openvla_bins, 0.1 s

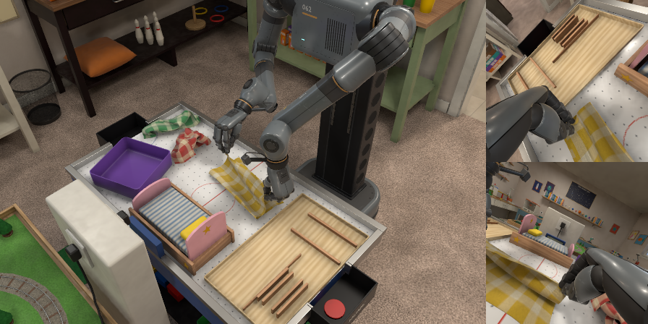R -53 -44 1494, -14 94 31, -74 10 -66, 0, tips 14 44 122, 24 48 124, 6 51 127, -13 47 121. L 77 100 1346, -27 36 89, -55 -82 17, 0, tips 16 -39 124, 24 -50 125, 6 -48 125, -13 -47 121. Base. Camera 1070, -4 -72 -69

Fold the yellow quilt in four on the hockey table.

133 129 133 126 127 133 0 128 128 128 128 128 128 128 128 128 128 128 128 132 130 133 129 129 130 0 128 128 128 128 128 128 128 128 128 128 128 128 128 128 128
